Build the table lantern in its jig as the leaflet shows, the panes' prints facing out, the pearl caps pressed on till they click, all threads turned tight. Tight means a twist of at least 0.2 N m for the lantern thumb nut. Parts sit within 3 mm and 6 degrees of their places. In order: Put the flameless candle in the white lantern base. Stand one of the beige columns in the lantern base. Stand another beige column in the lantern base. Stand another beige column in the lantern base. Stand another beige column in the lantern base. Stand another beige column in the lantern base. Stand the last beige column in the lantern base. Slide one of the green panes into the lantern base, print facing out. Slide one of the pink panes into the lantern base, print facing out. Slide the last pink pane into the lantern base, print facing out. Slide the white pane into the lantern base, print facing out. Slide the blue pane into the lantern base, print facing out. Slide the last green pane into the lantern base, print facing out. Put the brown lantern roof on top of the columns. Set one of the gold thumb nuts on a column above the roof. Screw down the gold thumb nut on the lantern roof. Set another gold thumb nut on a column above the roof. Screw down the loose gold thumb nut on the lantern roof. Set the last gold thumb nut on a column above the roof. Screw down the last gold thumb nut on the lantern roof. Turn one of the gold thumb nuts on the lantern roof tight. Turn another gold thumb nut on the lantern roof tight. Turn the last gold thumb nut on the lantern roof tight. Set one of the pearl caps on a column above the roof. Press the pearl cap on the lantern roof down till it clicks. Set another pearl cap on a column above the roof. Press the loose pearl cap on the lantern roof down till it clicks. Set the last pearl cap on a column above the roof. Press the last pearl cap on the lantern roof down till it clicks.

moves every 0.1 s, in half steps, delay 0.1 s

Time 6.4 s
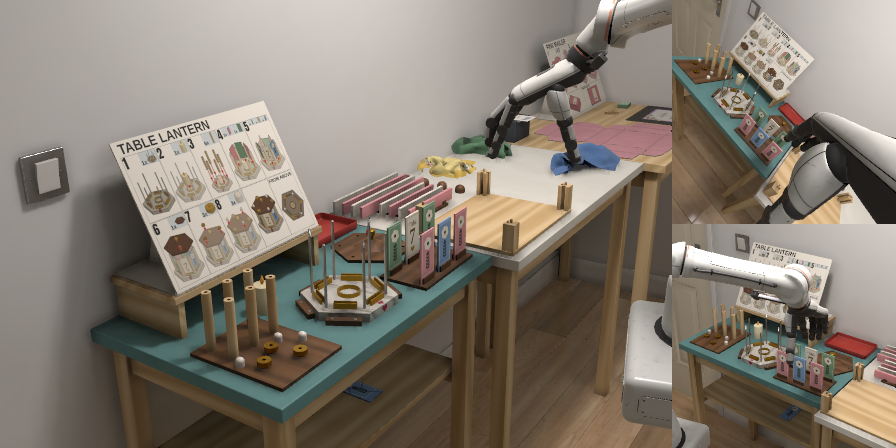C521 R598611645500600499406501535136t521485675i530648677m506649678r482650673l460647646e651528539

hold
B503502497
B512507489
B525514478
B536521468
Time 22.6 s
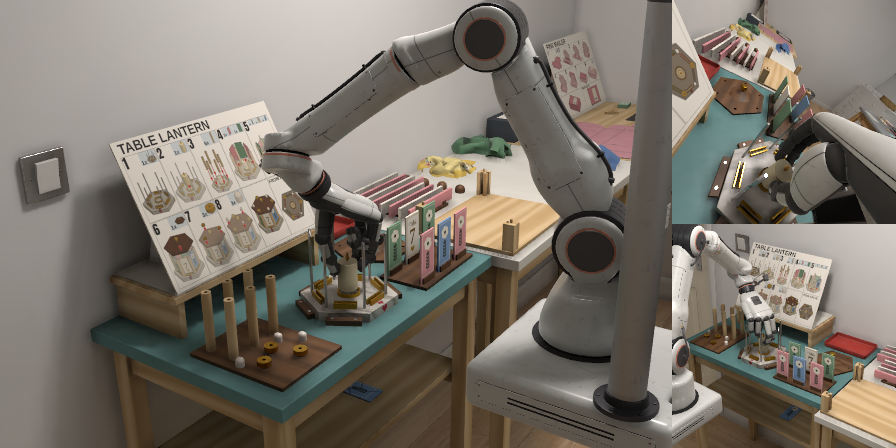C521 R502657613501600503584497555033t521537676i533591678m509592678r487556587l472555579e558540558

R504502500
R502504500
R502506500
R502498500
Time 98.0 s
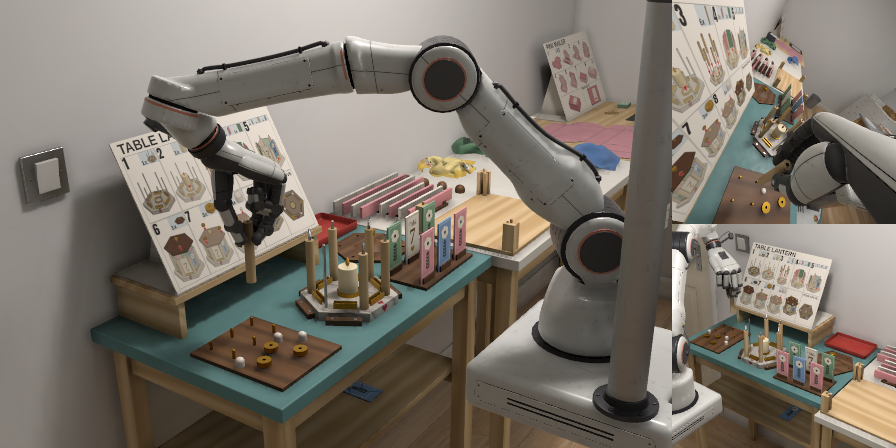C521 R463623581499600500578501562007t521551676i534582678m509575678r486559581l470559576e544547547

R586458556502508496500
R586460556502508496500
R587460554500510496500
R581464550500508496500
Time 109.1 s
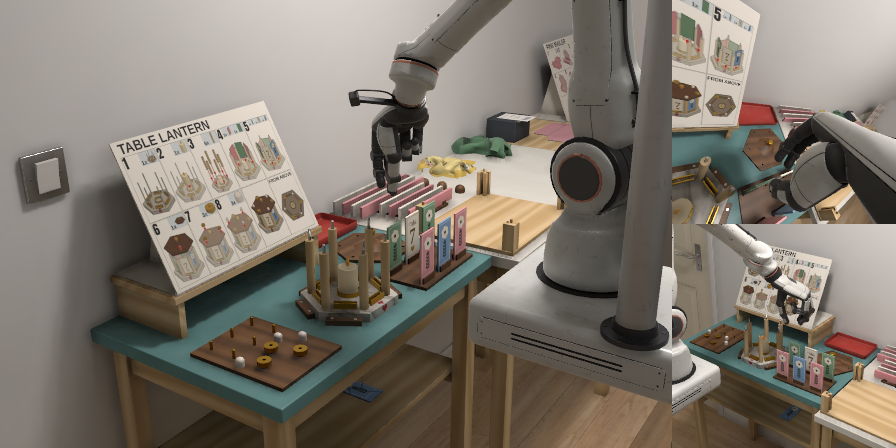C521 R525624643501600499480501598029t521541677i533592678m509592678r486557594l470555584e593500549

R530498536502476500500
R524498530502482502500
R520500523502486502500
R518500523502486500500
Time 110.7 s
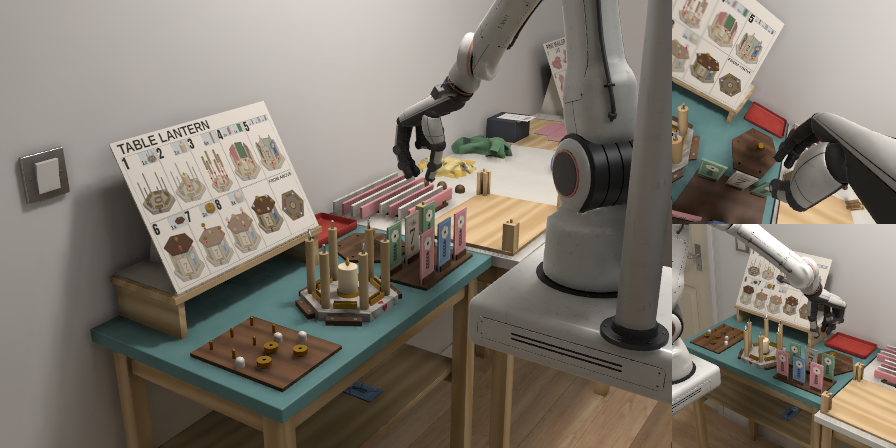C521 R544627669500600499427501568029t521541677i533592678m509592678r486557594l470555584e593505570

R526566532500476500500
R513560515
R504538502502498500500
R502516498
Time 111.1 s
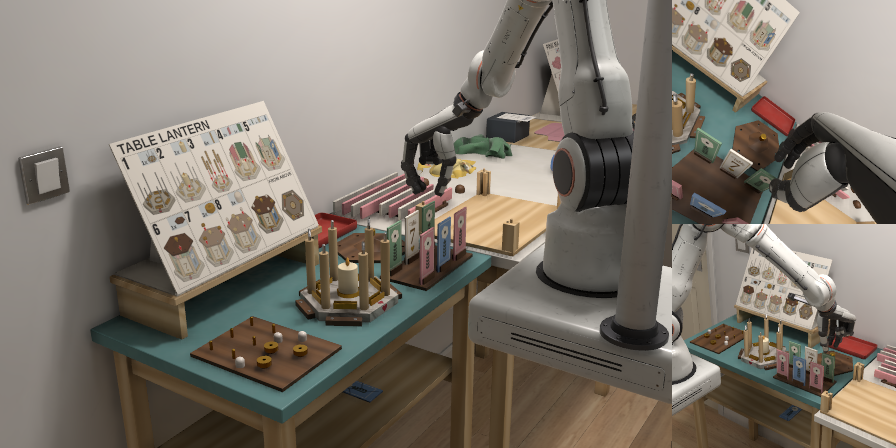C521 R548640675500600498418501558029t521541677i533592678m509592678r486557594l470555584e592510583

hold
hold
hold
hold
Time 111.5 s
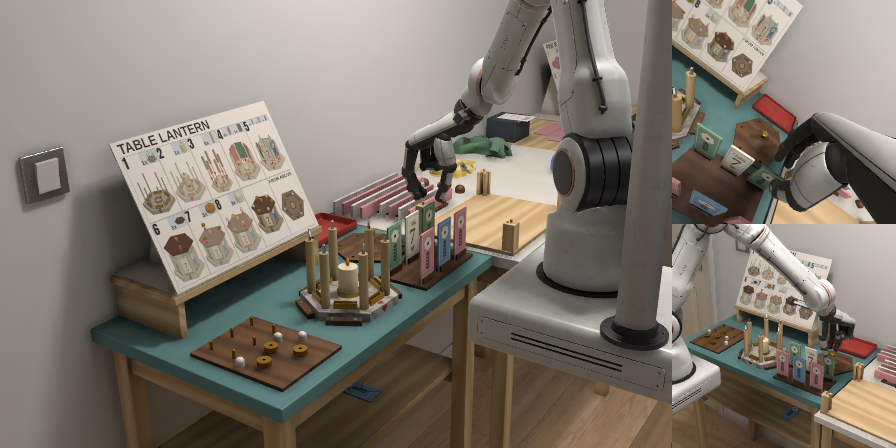C521 R549641675500600499418501558029t521541677i533592678m509592678r486557594l470555584e592510583

hold
R498498496
R496498496
hold
hold
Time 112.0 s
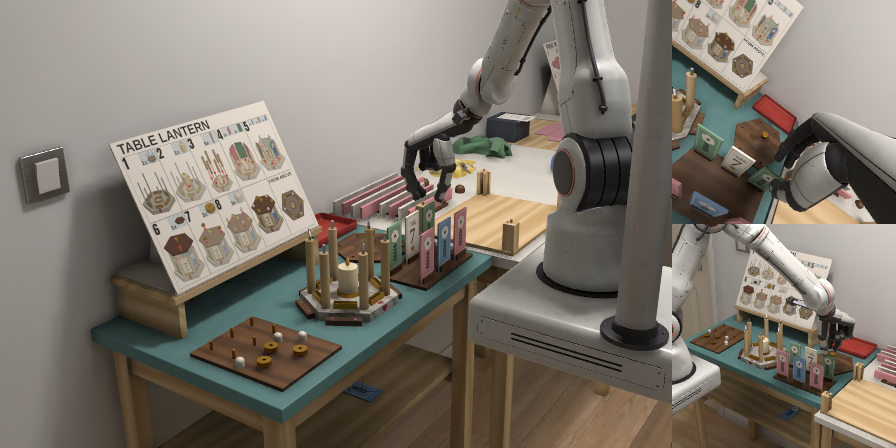C521 R548641674500600499418501558029t521541677i533592678m509592678r486557594l470555584e592510582

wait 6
R502520498500496500500t500505500i500495500m500495500
R502540496500494500500
R502548496500494500500t500505500i500494500m500494500
R502538496500494502500t500505500i500494500m500494500
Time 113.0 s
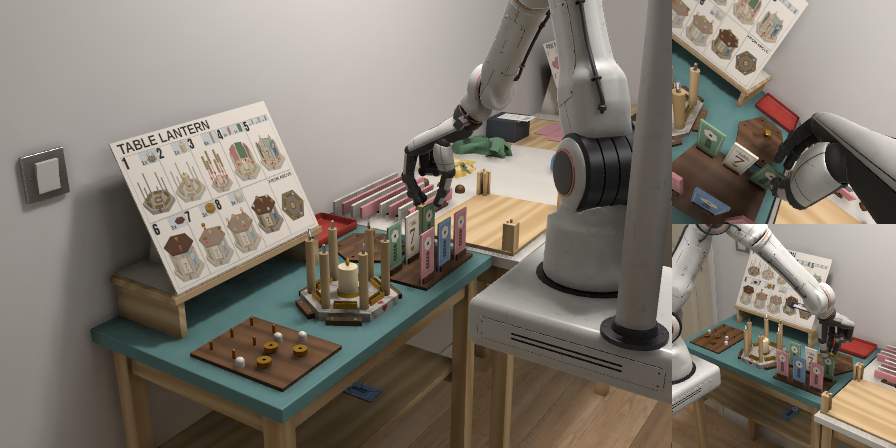C521 R548647674501600499417501555021t521545677i533587678m509587678r486557594l470555584e592513587

R502522498t500505500i500494500m500494500
R500504498502502500500t500505500i500494500m500494500
R500498498t500505500i500494500m500494500
R500498496500502500500t500505500i500494500m500494500
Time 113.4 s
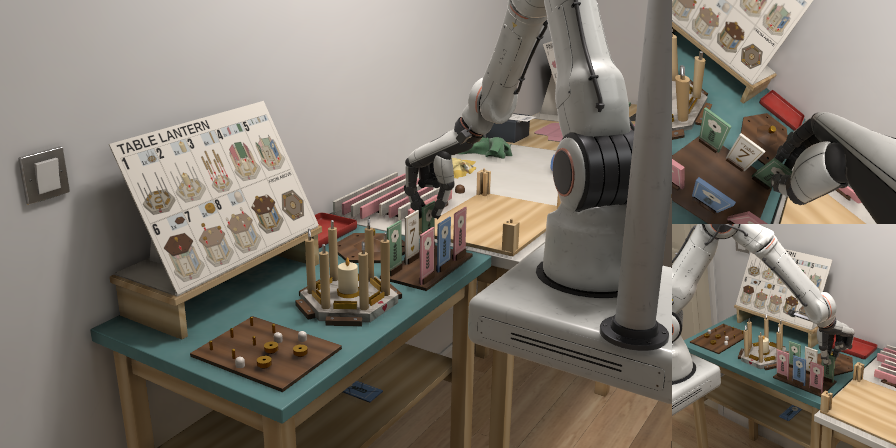C521 R548651674500600499416501554008t522551677i534580678m509580678r486557594l470555584e592514589

R500498498500502500500t500505500i500494500m500494500
R500498498500504500500t500501499i500498499m500499499
Rt500505498i499498498m500499498r500500499
R502500498500502500500t501509497i499497498m500497498r500500496l500501497
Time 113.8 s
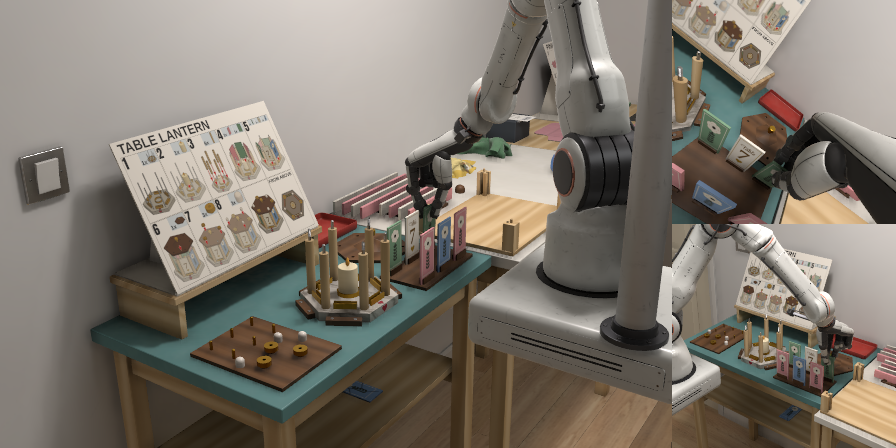C521 R548651674500600499417501556002t522553677i534576678m509576678r486557594l470555584e592513589

R502498498500502500500t501511497i499495499m500496498l501500496
R500498498500504500500i499495499r500500496l501501496
Ri499494498m500495498r499500496l501501496
R500498498r499500496
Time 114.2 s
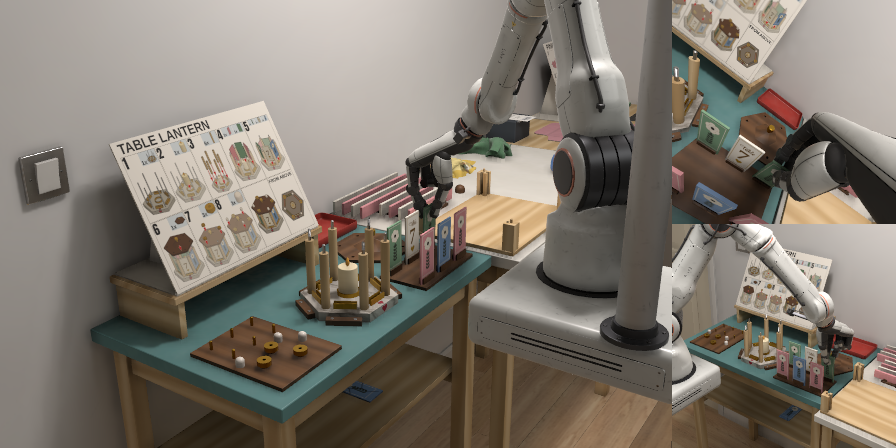C521 R548651674500600499418501558000t522555676i534576679m509576678r486557589l470556580e591513588

Ri499495498r500501496l500501497
Rm499495498r500501496l500501497
Rl502499501
Rl501500501
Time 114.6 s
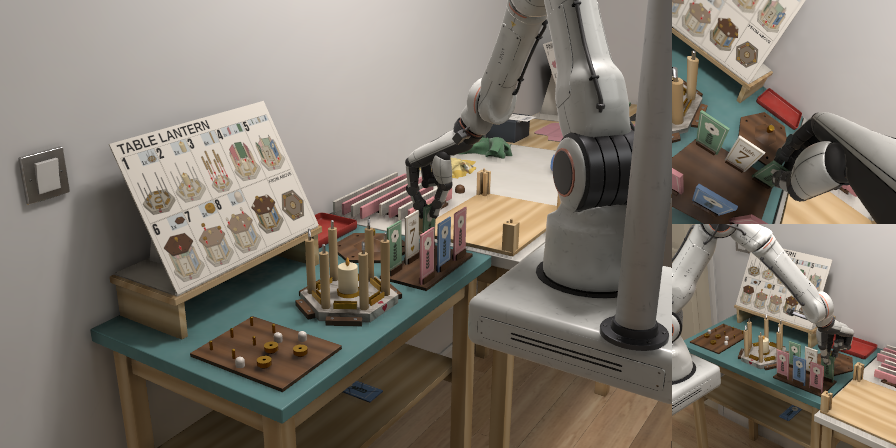C521 R548651674500600499418501558000t522555677i534576678m509576678r486558584l470558576e591513588

hold
Rl501500501
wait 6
R500468498
R500434498
R500408498
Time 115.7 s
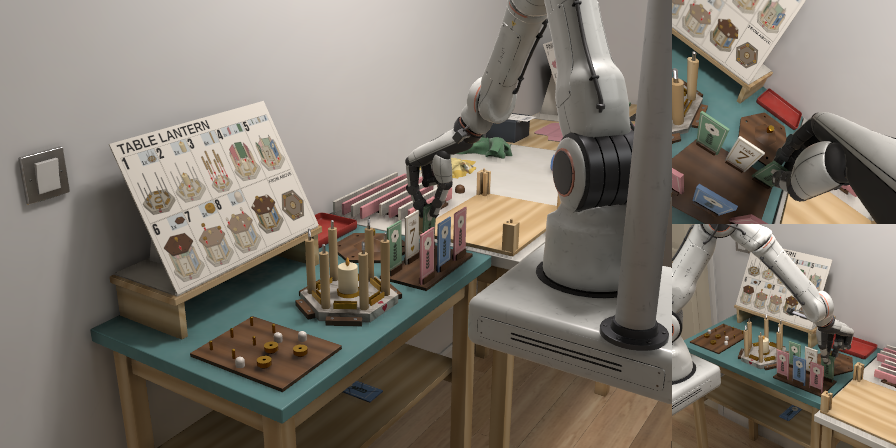C521 R548647674500600499418500558000t522555677i534576678m509576678r486558584l470557577e592511584

R500398496
R498390496500502500500
R494394494500508500500
R487424487498522500500
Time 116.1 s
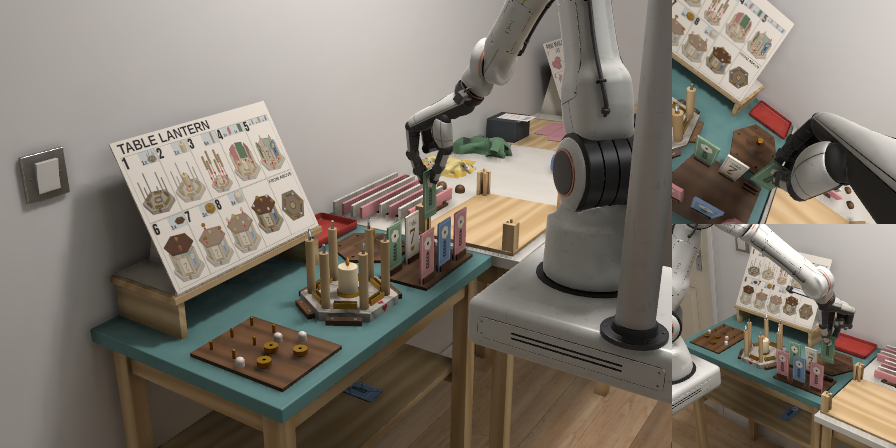C521 R548628674500600500419500559000t522555677i534575678m509576678r486558584l470557577e594506574

R479452481498532498500
R476468476498536498500
R477476478500534498500
R479488481500530498500
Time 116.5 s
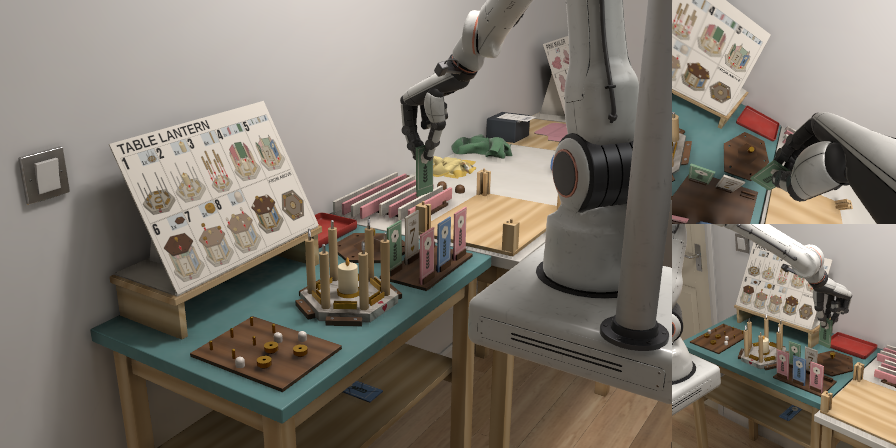C521 R544615670500600499436501577000t522555677i534575678m509576678r486558584l470557577e594502559

R481496483500526500500
R481498485500526500500
R483496483500526498500
R483494483500526498500
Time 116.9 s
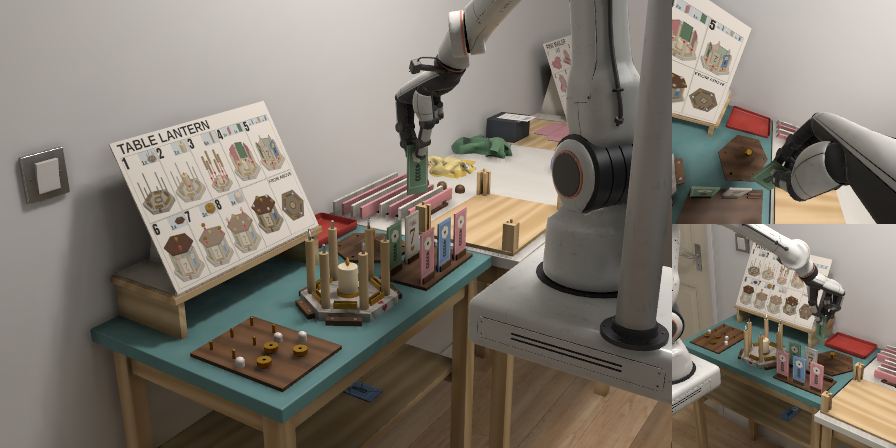C521 R540614667500600499451501587000t522555677i534575678m509576678r486558584l470557577e594501556

R483496483500526500500
R483498485500526500500
R481496485500526500500
R479496483498528498500
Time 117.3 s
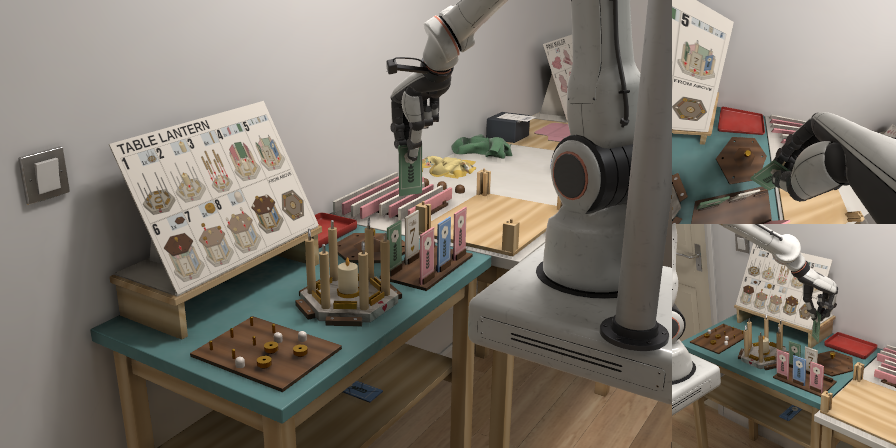C521 R536613663500600499472501596000t522555677i534575678m509576678r486558584l470557577e594501553

R477496478498536498500
R474496476500542498500
R470494472500546498500
R464494468500554498500
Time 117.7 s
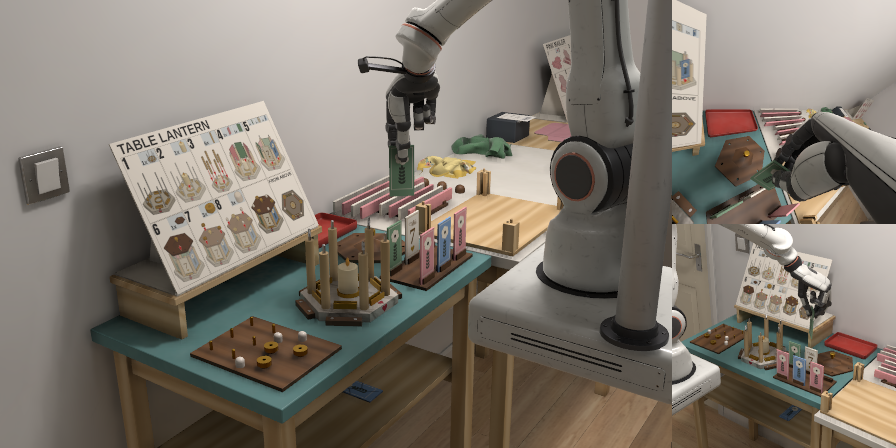C521 R530613658501600499500501600000t522555677i534575678m509576678r486558584l470557577e591501553

R460494465500560498500
R458496463498562496500
R458496463496564496500
R458496463496564498500
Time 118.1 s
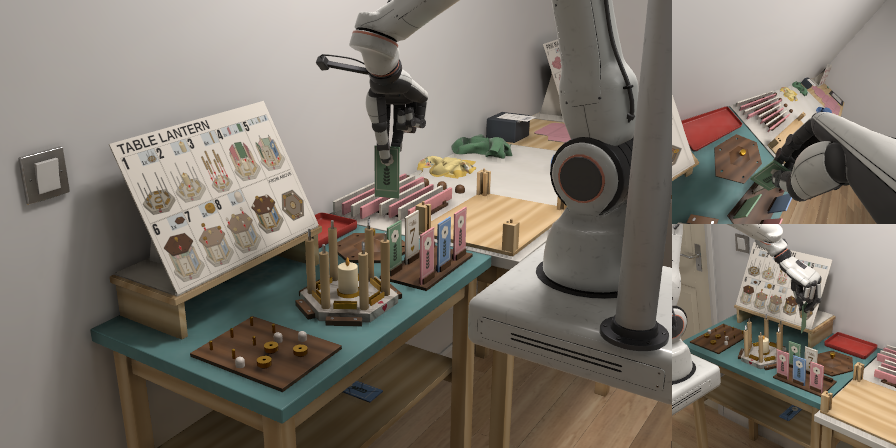C521 R522611651501600500545500590000t522555677i534575678m509576678r486558584l470557577e580504559

R459496461496562498500
R459498461496562498500
R459498461496562498500
R461498461496562498500
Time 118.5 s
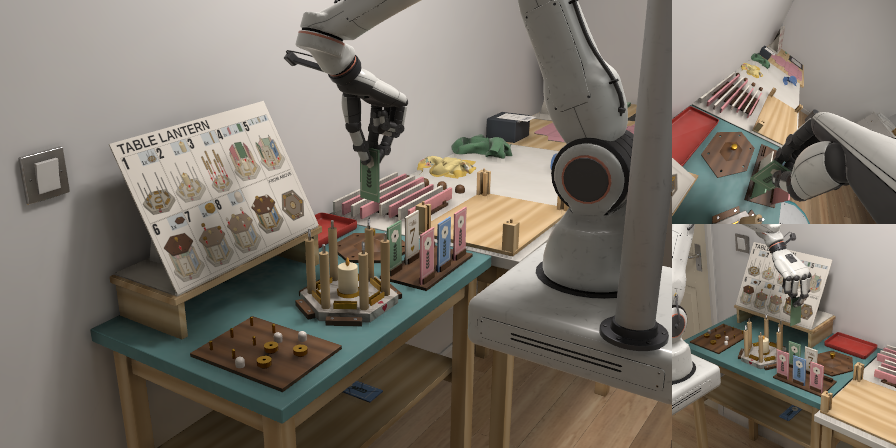C521 R512609644502600500581499559000t522555677i534575678m509576678r486558584l470557577e565510566

R461496461496564498500
R460496463496562498500
R460498463496562500500
R460498463498562500500
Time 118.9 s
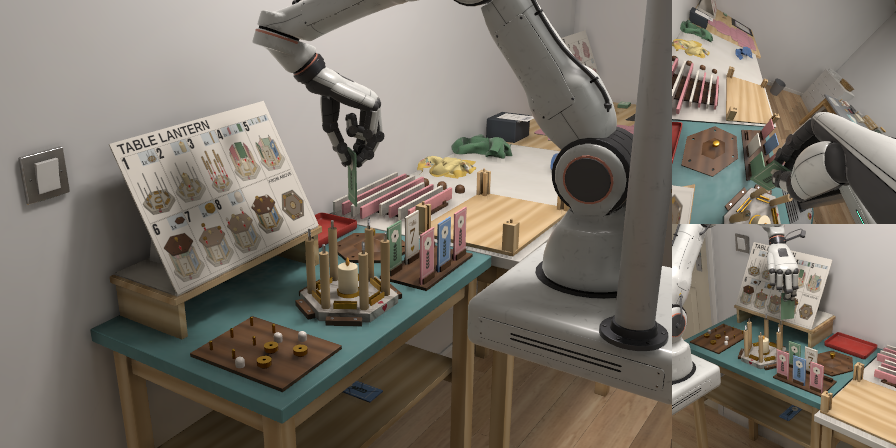C521 R503608636503600500599497514000t522555677i534575678m509576678r486558584l470557577e552520573

R461496461498562500500
R459496461496564500500
R460506463496562500500
R462526467498560500500
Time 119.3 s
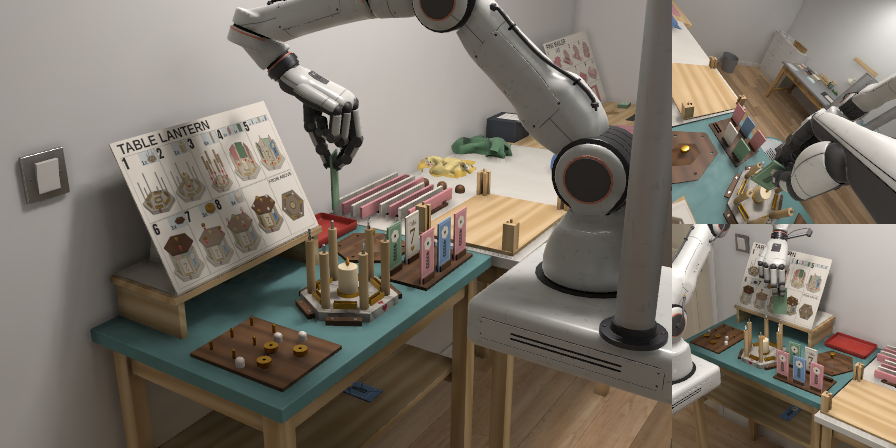C521 R494607628505600500594495467000t522555677i534575678m509576678r486558584l470557577e543531579

R472542474498548502500
R485550483496526504500
R495540492496510504500
R498520498
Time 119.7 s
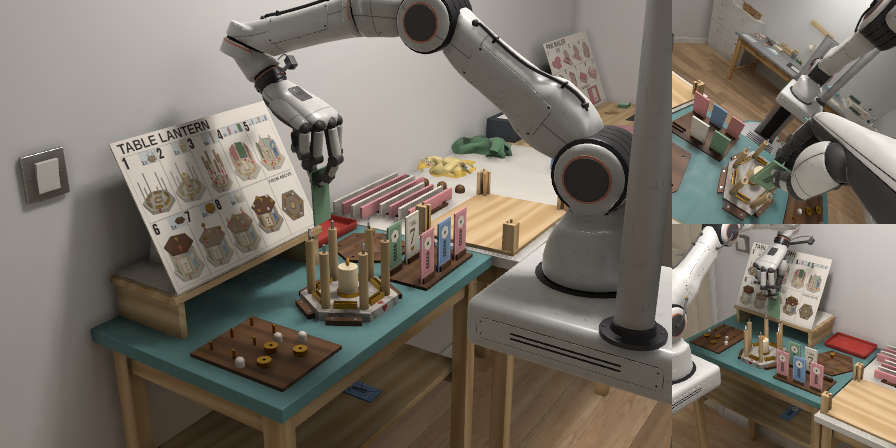C521 R489616623506600498581495441000t522555677i534575678m509576678r486558584l470557577e540536583

hold
hold
hold
R502498498
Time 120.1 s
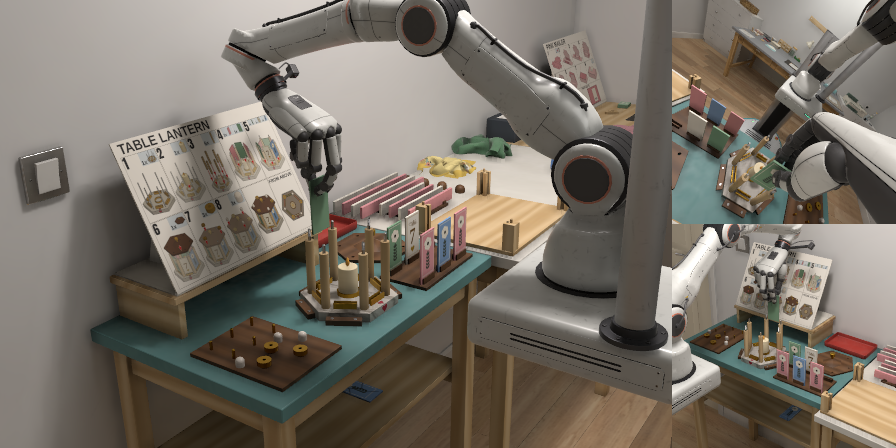C521 R489618623505600498581495441000t522555677i534575678m509576678r486558584l470557577e540537583

hold
R506498498
hold
hold
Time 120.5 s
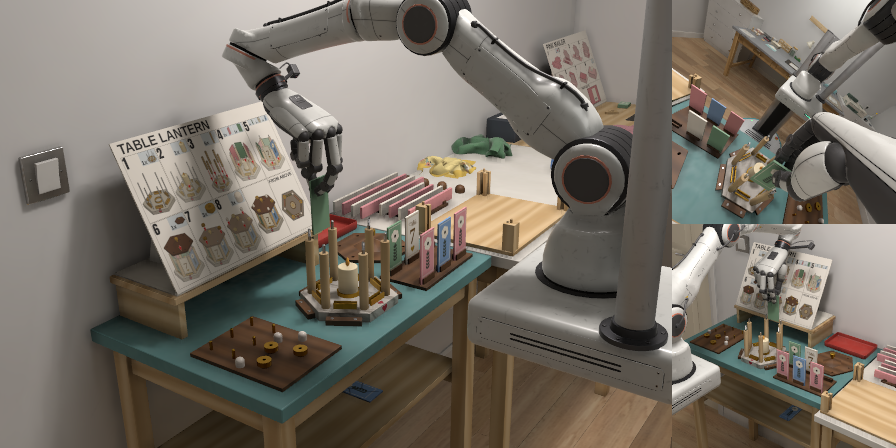C521 R489618623504600497581495441000t522555677i534575678m509576678r486558584l470557577e541536583

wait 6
R502500500
R502504498502500502500
R504508498502502502500
R504506498
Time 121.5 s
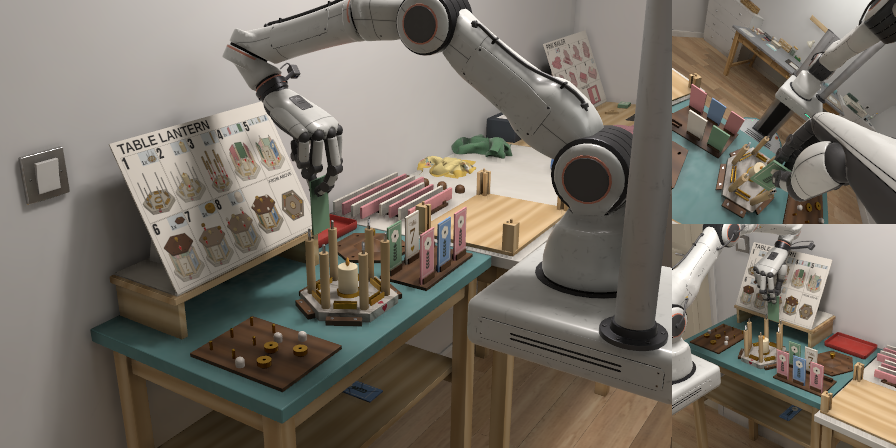C521 R489618623504600498581496441000t522555677i534575678m509576678r486558584l470557577e541536583

R502504500
R502502500
R502504500
R502506500
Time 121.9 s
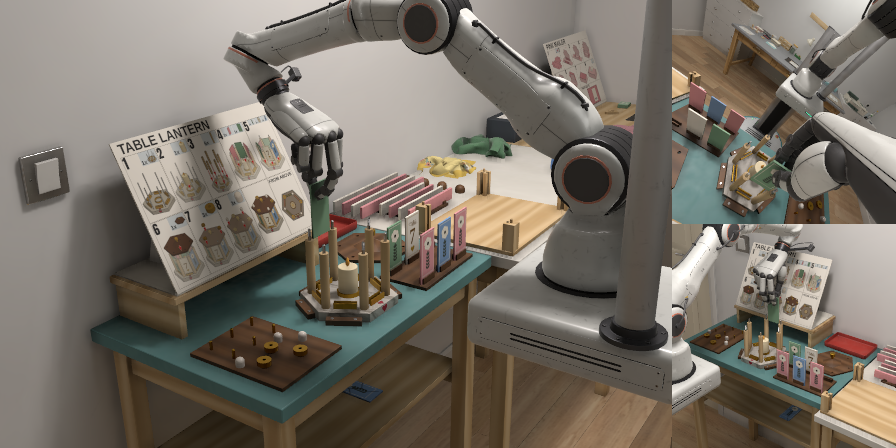C521 R489620623503600498580496440000t522555677i534575678m509576678r486558584l470557577e541536583

R502506500
R504502498
R504500498
hold
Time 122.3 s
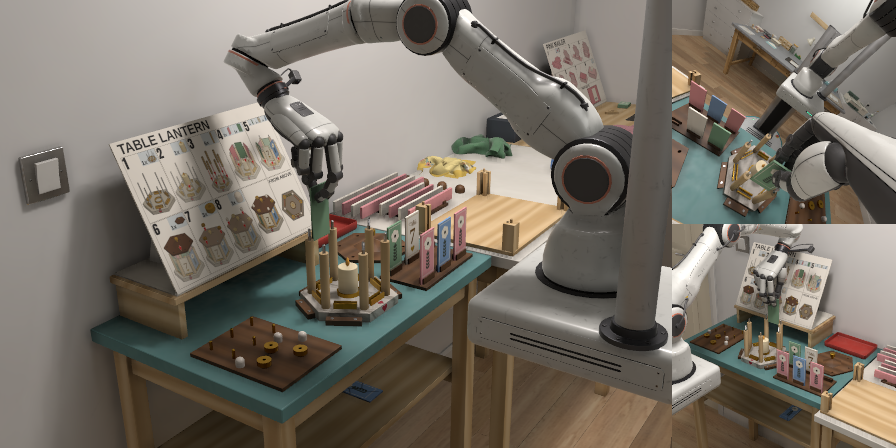C521 R489621623504600498580496440000t522555677i534575678m509576678r486558584l470557577e541536583

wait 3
R502498500
hold
hold
R502524500
R502550500
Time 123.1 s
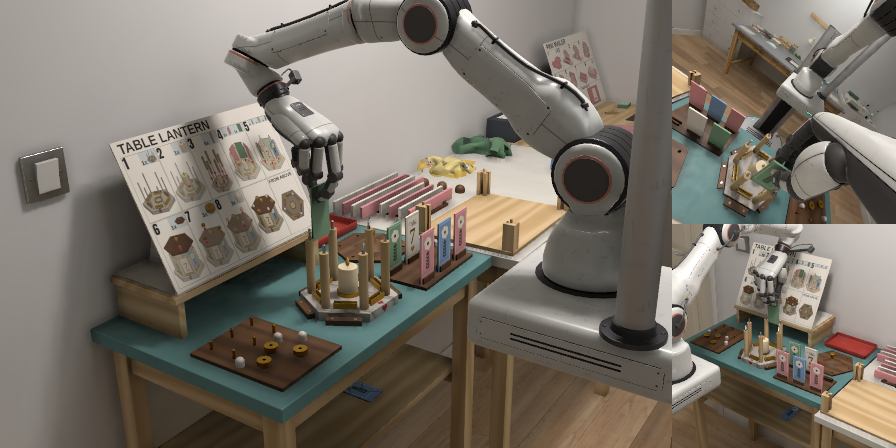C521 R489623623503600498580496440000t522555677i534575678m509576678r486558584l470557577e540537583

R504570500
R504576500
R502572500
R502558500
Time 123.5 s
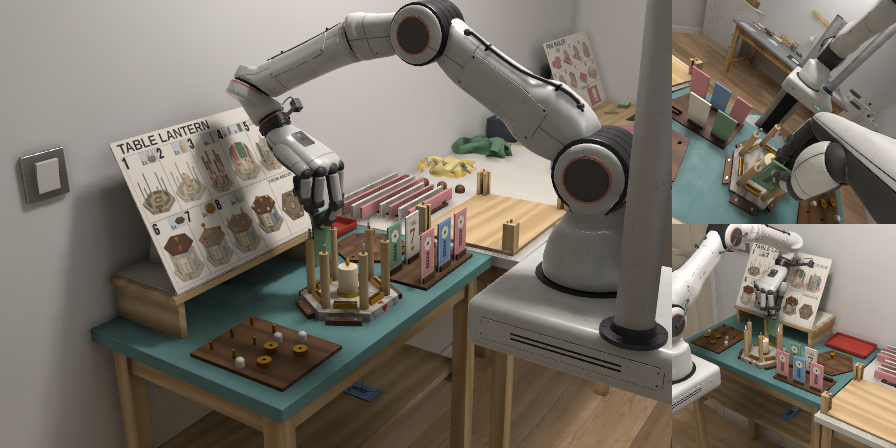C521 R489640623504600498580495440000t522555677i534575678m509576678r486558584l470557577e537542585

R502540498
R502524500
R502516500
R504514500
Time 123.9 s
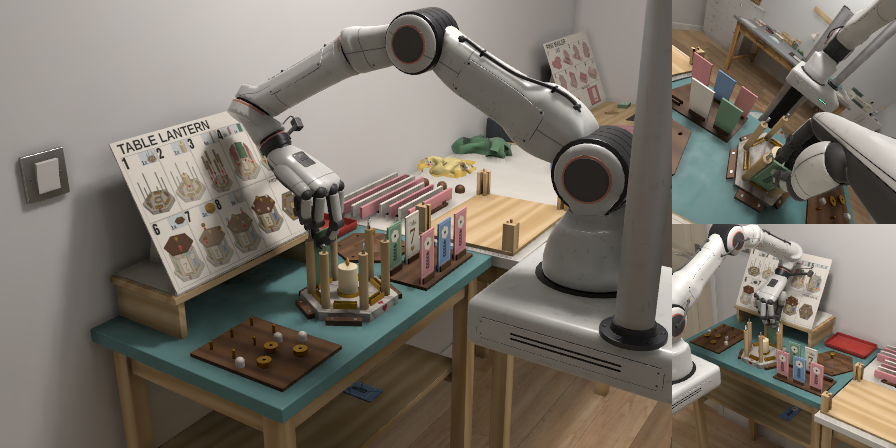C521 R489647623504600498580496440000t522555677i534575678m509576678r486558584l470557577e536545586

R502508500
hold
hold
hold
hold
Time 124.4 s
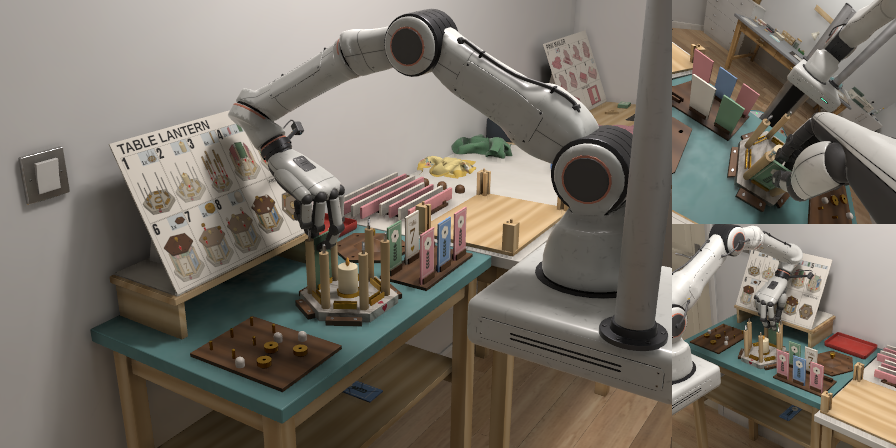C521 R489648623503600498580496440000t522555677i534575678m509576678r486558584l470557577e536545586

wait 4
Rt499497500i500502500m500503500l500499501
hold
Ri500502500m501503500
Ri500502500m501502500l500499501
Ri500502500m499502500
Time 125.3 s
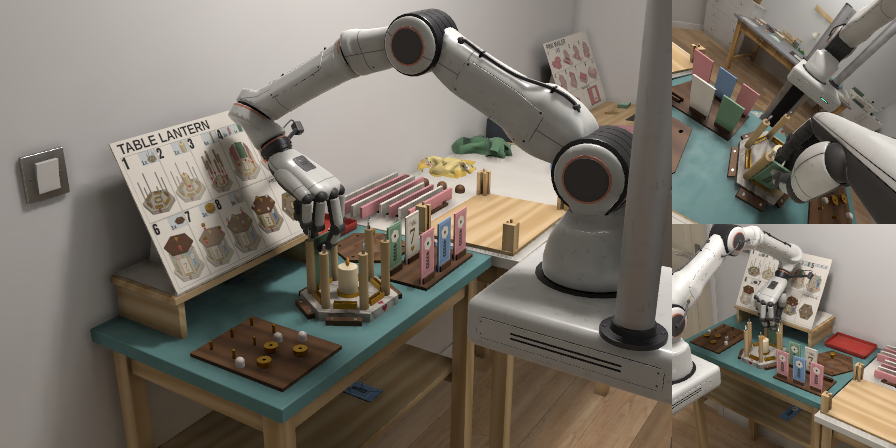C521 R489648623503600498580496440005t521552677i534578678m509579678r486558583l470556578e536545586

Ri499502500m499501500
hold
Rm499500500
Ri499501500
hold
Rm499500500
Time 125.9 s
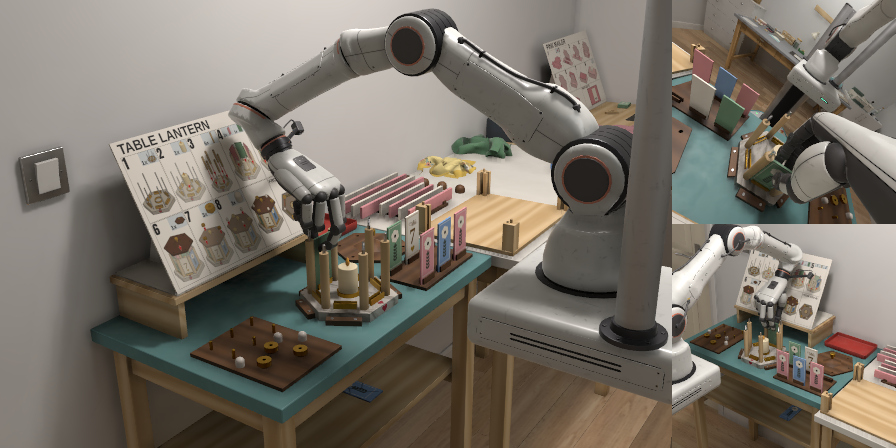C521 R489648623503600498580496440007t521552676i532580678m508580678r486558583l469555578e536545586

Ri499500500
R504494498t501497500i501503500m502503500r500499510l501499504
R504470498t501492500i502509500m502509500
R504442500t500490500i502510500m502510500
R516420503t500493500r500500503l501501502
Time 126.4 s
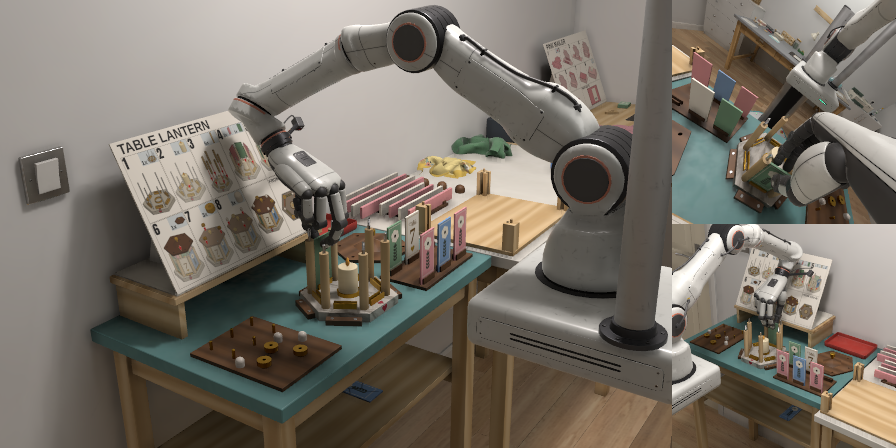C521 R489644623503600498580496440018t522547676i533586678m509586678r486557592l470554582e537543586

R534416506m500503500
R563436510502498500500l500501502
R589464516
R605482519
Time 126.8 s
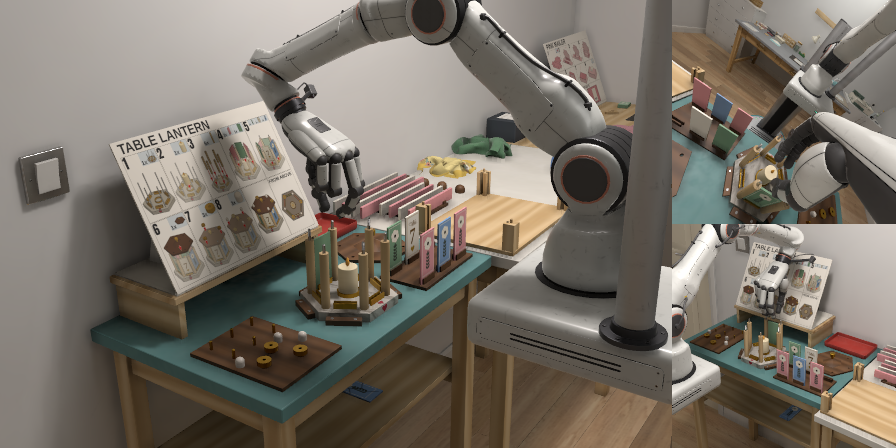C521 R502628625502600499581498441028t521542676i534591678m509591678r486557594l470555584e548529582

R607490519500500500500
R609494519500498500500
R609496517500498498500
R605496517
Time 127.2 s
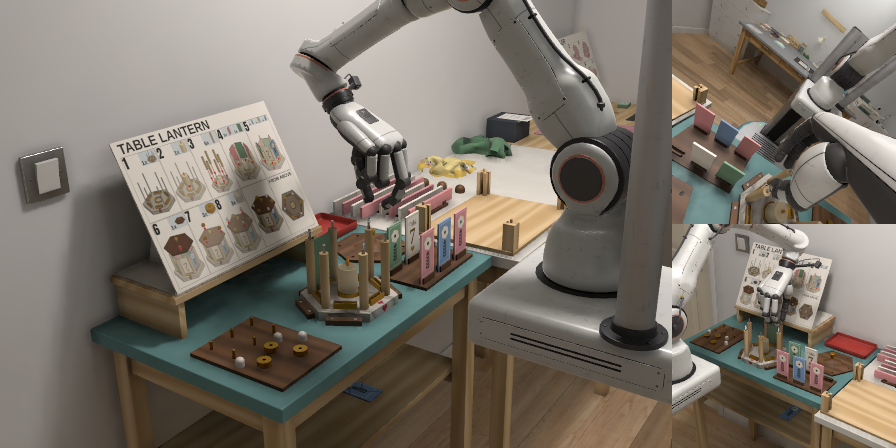C521 R522627629500600500582500442028t521542676i534591678m509591678r486557594l470555585e558520580

R601494517500500498500
R581494513500498498500
R559496510
R532500504
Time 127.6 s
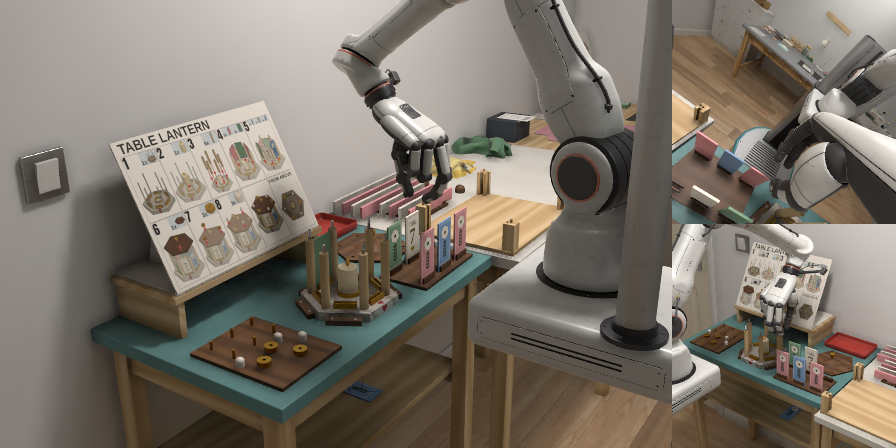C521 R541626632499600500582501443028t521542676i534591678m509591678r486557594l470555585e569513578

hold
hold
hold
hold
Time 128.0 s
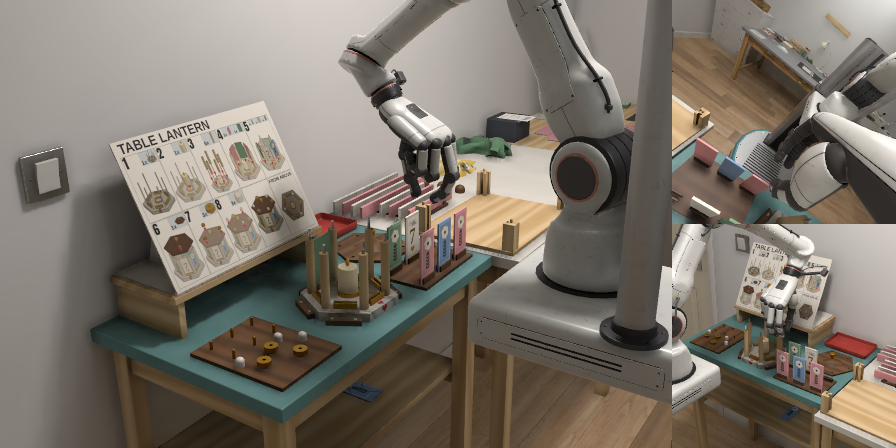C521 R543626633501600500582499443028t521542676i534591678m509591678r486557594l470555585e570513578

R502508500e500508500
R502524500e500524500
R502540498e500538500
R502548498e500542500
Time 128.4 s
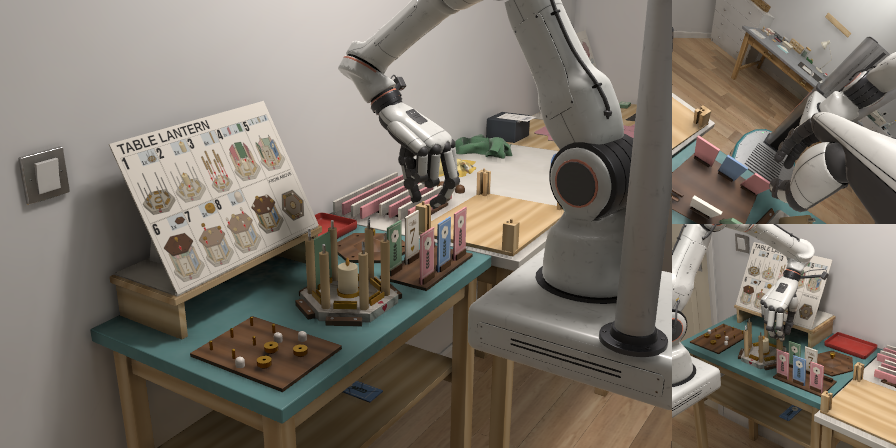C521 R543631633501600500582499443028t521542676i534591678m509591678r486557594l470555585e570517578

R502548498e498542502
R502540500e500540500
R500528498e502536496
R500514498e504526494
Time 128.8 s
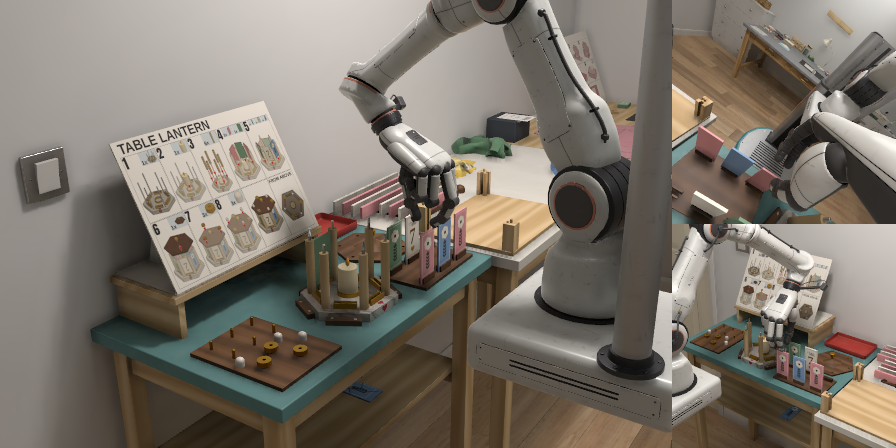C521 R543641633501600500582499443028t521542676i534591678m509591678r486557594l470555585e570526578

hold
R502498500
hold
hold
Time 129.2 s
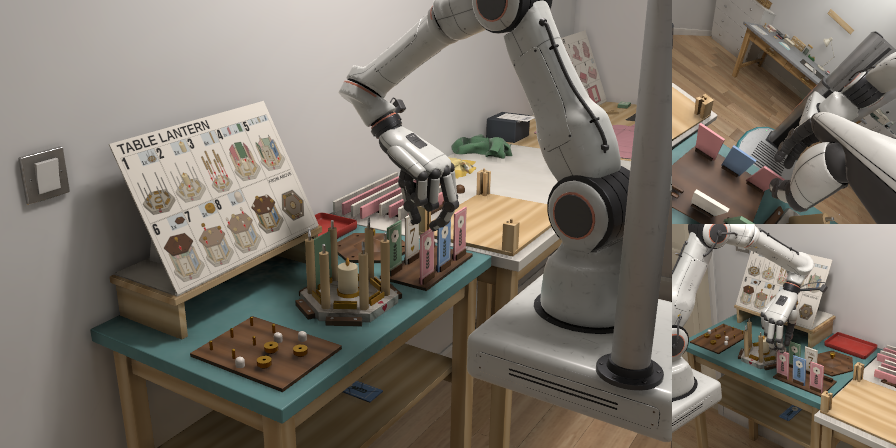C521 R543641633501600500582499443028t521542676i534591678m509591678r486557594l470555585e570528578

hold
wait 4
R502520498502498500500t500501500i500499500m500499500
R502540498502496500500t500505500i500495500m500495500
R500546498500494500500
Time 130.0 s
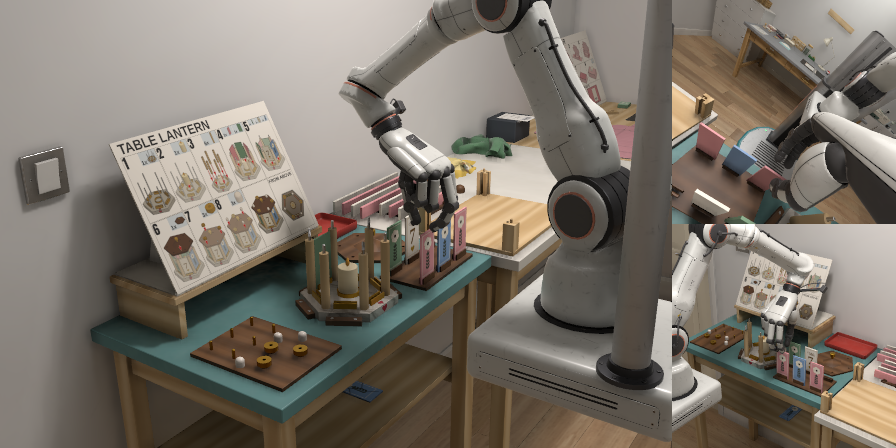C521 R543644633501600500583500444027t521542676i534590678m509590678r486557594l470555585e569529579

R500538498500494502500t500504500i500495500m500494500
R500522498t500504500i500495500m500494500
Rt500504500i500495500m500494500
R502498498500502500500t500504500i500494500m500494500
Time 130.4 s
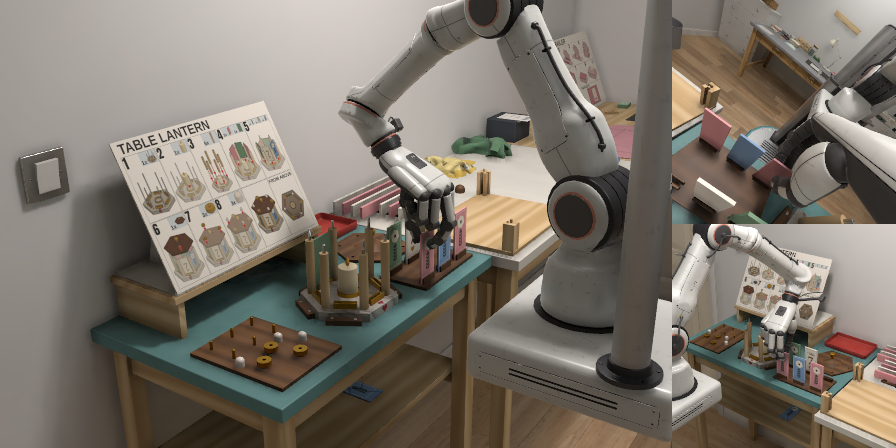C521 R543651633501600500584500446015t522548677i534585678m509584678r486557594l470555585e568530580

R502498500500504500500t500504500i500494500m500494500
Rt500504500i500494500m500494500
R502498498500502500500t500504500i500494500m500495500
R502498498500504500500t500502500m500499499
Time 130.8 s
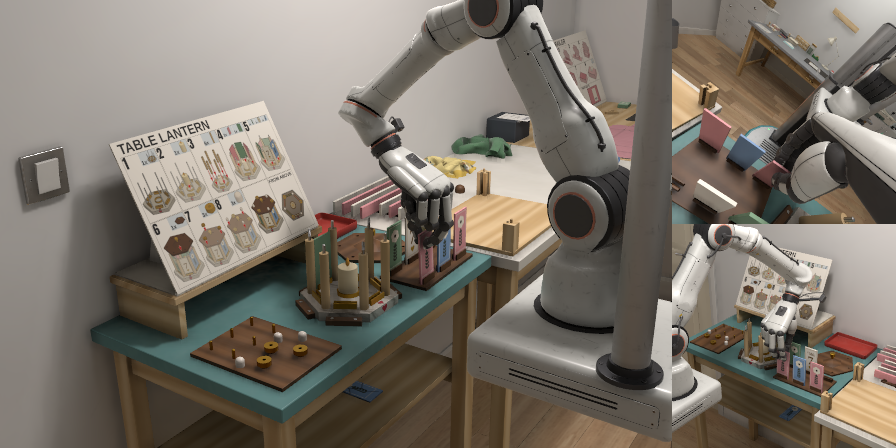C521 R543651633501600500583500445003t522552677i534577678m509576679r486557594l470555585e568530581

Rt500504499i499498499m500498499r500500499l501500499
R502500498500502502500t500508497i498498498m499496497r500500496l501501497
R500500498500502502500t501510496i498496497m499495497l501501496
R502500500500502500500i499496498r500500496l501501496
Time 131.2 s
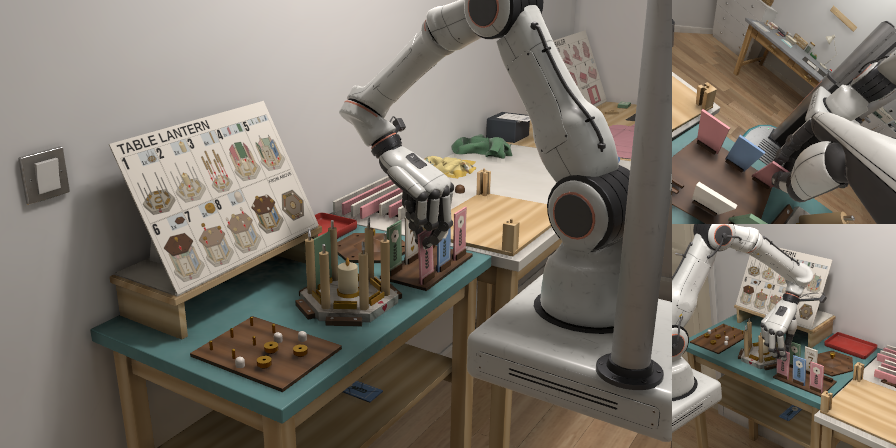C521 R543651633500600500582500443000t521554676i533576678m509575678r486557592l470556582e568530581

R502498500i499495499m500494498r500500496l501501496
Rt501509498r500500496
Rr500501496l500501497
Rt501510497r500501497l502499500
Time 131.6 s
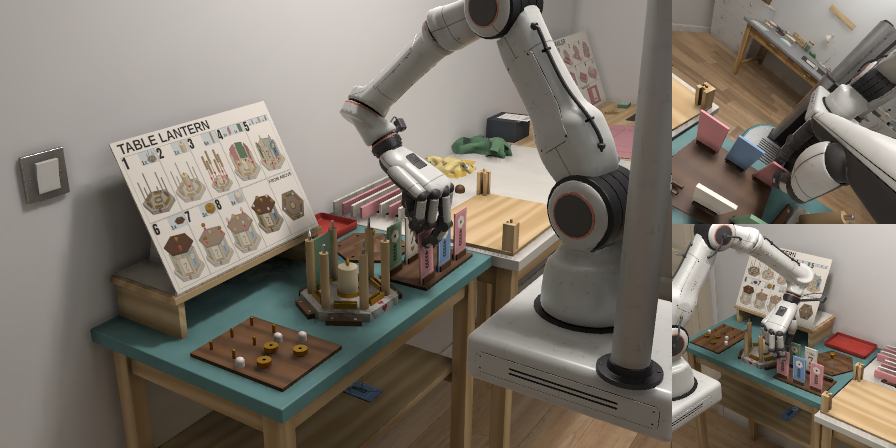C521 R543651633500600500582500442000t521553676i533575678m509575678r486557587l470557578e568530581

hold
hold
Rm499496498
Rl502500501
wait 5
R502470498
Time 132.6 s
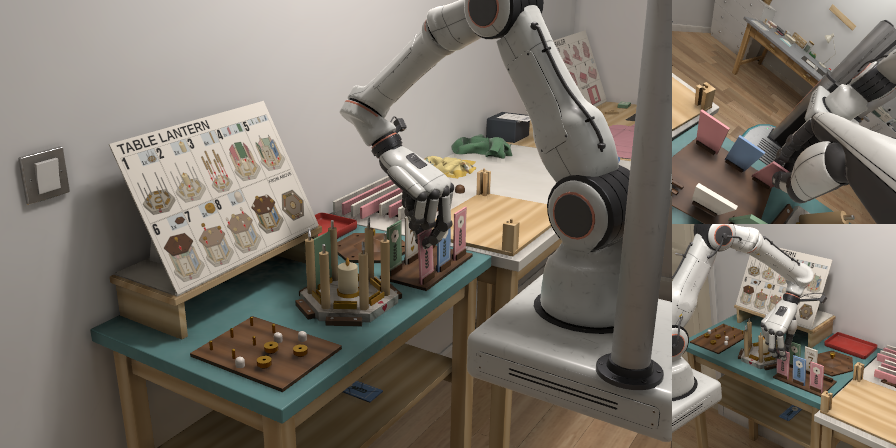C521 R543651633500600500582500442000t521554676i533575678m508575678r487558585l472556578e568530581

R500440498500498500500
R496414498500492500500
R490404497500484500500
R480402497502468500500
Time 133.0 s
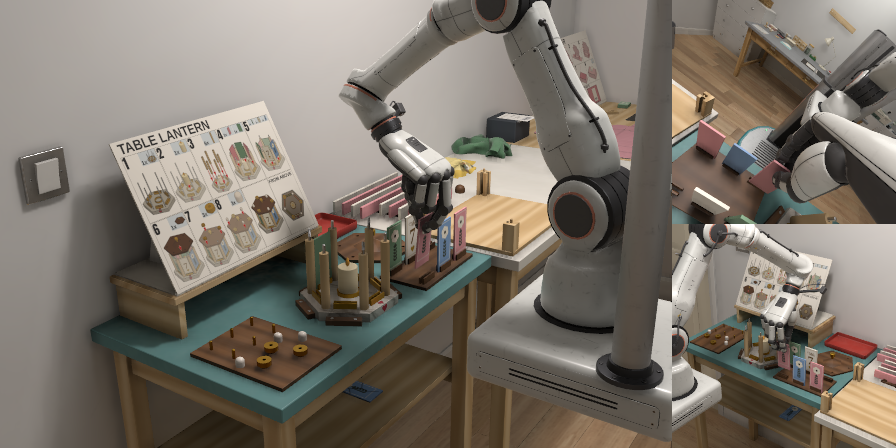C521 R542637633500600500584500446000t521554676i533575678m508575678r487558585l472556578e572526575

R470408496502454498500
R464426496500446496500
R462446495500442496500
R462464495502440498500
